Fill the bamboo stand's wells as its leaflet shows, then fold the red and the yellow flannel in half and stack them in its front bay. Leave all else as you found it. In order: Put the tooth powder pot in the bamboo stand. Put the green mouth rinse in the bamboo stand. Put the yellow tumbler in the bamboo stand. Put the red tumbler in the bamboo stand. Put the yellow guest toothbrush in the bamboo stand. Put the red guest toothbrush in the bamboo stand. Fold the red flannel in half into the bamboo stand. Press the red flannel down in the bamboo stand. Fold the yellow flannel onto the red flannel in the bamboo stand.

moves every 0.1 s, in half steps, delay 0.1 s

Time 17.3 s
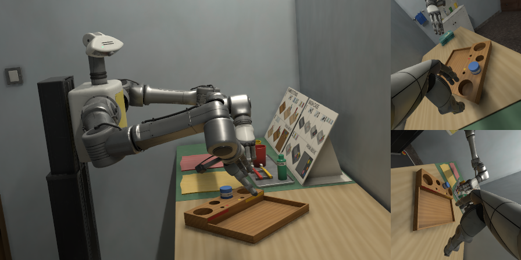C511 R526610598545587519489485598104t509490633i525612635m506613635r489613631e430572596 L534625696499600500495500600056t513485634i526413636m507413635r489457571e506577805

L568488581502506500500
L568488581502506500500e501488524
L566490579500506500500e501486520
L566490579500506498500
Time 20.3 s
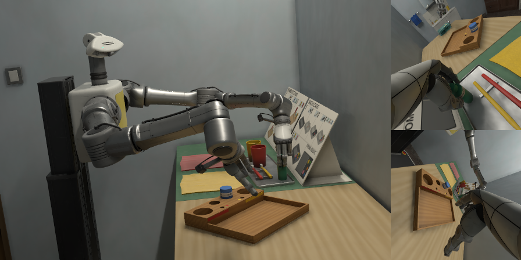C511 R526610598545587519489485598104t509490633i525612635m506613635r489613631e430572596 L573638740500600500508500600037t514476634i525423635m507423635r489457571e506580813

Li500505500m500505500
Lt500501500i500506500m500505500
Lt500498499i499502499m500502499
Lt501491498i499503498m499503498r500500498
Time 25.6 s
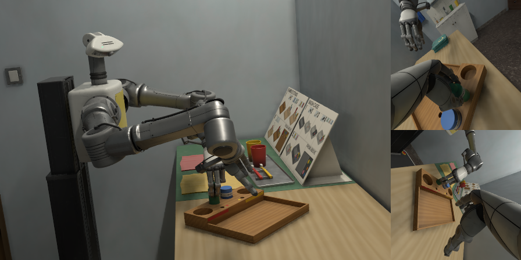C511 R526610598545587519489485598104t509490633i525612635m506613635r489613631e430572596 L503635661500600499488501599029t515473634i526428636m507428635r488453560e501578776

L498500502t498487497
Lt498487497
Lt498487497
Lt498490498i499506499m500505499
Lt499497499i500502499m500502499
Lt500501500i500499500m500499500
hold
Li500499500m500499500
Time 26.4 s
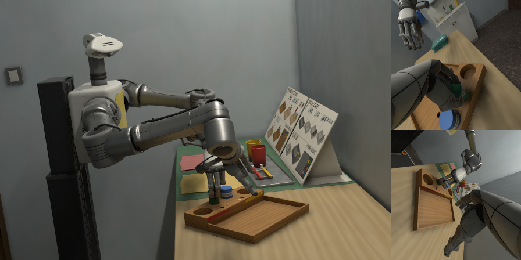C511 R526610598545587519489485598104t509490633i525612635m506613635r489613631e430572596 L503636661500600499488501599032t514475634i526427635m507427635r488453560e501577775

Lt500501500i500499500m500499500
Lt500503500i500497500m500497500
Lt499507500i500492500m500492500r500501503
Lt499509500i500489500m500489500r501503507
Lt498510500i500488500m500488500r501503507
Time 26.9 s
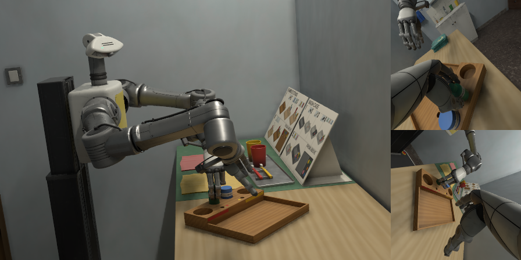C511 R526610598545587519489485598104t509490633i525612635m506613635r489613631e430572596 L503636661500600499487501599038t514478634i526423636m507424635r488453561e501577775

Lt498511500i500489500m500489500r501502507
Lt498511500i500489500m500489500r500501505
Lt498511500i500489500m500489500
Li500492500m500491500
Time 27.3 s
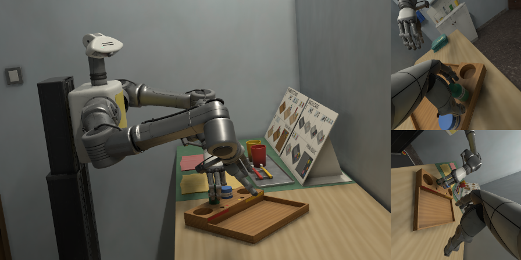C511 R526610598545587519489485598104t509490633i525612635m506613635r489613631e430572596 L503636661500600499487501599069t512492634i526407636m507407636r489457570e501577775

hold
Lt500501500
L498494502
L498472502
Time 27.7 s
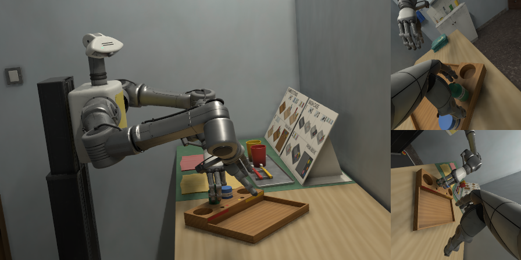C511 R526610598545587519489485598104t509490633i525612635m506613635r489613631e430572596 L503636661500600499487501599081t511498634i526401636m507400635r489457571e501577775

L498448504
L501436514500498500500
L505438528500494500500
L517454561500490500500
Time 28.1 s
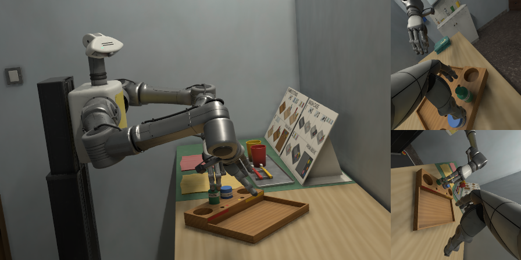C511 R526610597545587519489485598104t509490633i525612635m506613635r489613631e430572596 L503628662500600499487501599081t511498634i526401636m507400635r489457571e502572777

L528472591500488500500
L533482610500486500500e521486599
L533486612502486500500e513488601
L535488612502488500500e509492601
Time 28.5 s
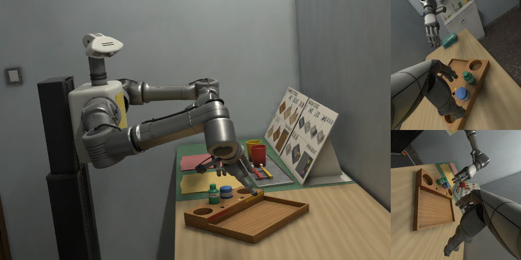C511 R526610598545587519489485598104t509490633i525612635m506613635r489613631e430573596 L510620682501600499477502597081t511498634i526401636m507400635r489457571e506568793

L535490612502490502500e503492600
L532496614502490502500
L535490612502488502500
L532494614502488502500
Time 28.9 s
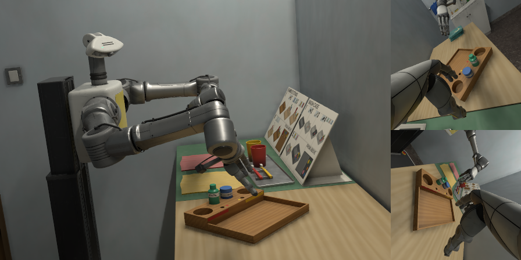C511 R526610597545587519489485598104t509490633i525612635m506613635r489613631e430572596 L517618705501600499469501595081t511498634i526401636m507400635r489457571e507567816

L532494614502488500500
L535494612502490500500
L535494612502490500500e472484589
L535496612500488502500e466482588
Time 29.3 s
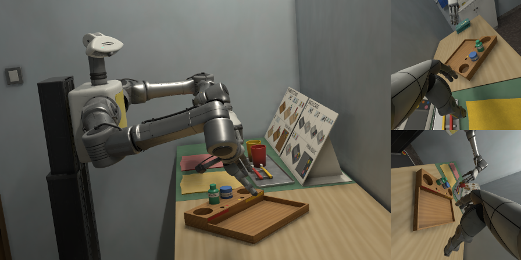C511 R526610598545587519489485598104t509490633i525612635m506613635r489613631e430572596 L525617728501600499461501592081t511498634i526401636m507400635r489457571e503566838

L535496612500488502500
L533496612502490500500
L533498612502490500500
L535500612502488500500
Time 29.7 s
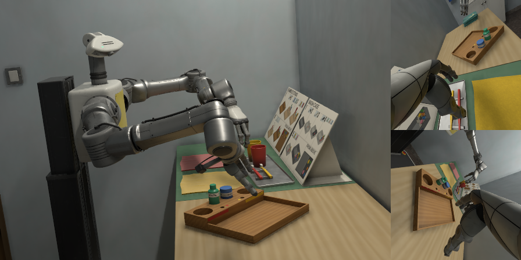C511 R526610598545587519489485598104t509490633i525612635m506613635r489613631e430572596 L532616751501600499454501589081t511498634i526401636m507400635r489457571e494563857

L535500612500488500500
L535500612500488500500
L535502612502488502500e453480552
L533502610502488500500
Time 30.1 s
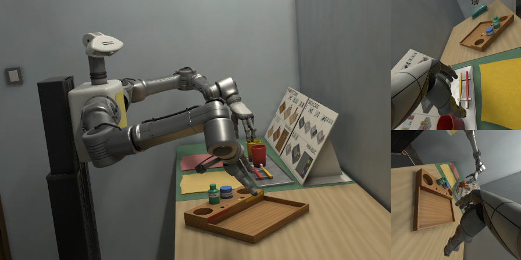C511 R526610598545587519489485598104t509490633i525612635m506613635r489613631e430572596 L539617772501600499447501585081t511498634i526401636m507400635r489457571e483561872

L533504612502488500500
L533508612500488500500
L533514610500488500500
L533518606502486500500
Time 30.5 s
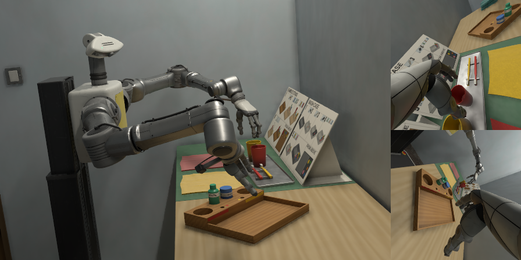C511 R526610598545587519489485598104t509490633i525612635m506613635r489613631e430573596 L548619798500600499439501579081t511498634i526401636m507400635r489457571e473558881

L531524600502486500500e475498519
L522530577500488500500e485504511
L512532549500492500500
L505522522
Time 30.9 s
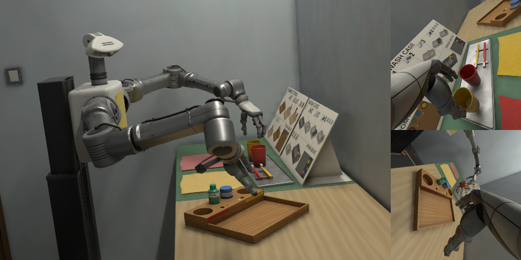C511 R526610598545587519489485598104t509490633i525612635m506613635r489613631e430573596 L554624816500600499432500574081t511498634i526401636m507400635r489457571e467558886

hold
hold
hold
hold
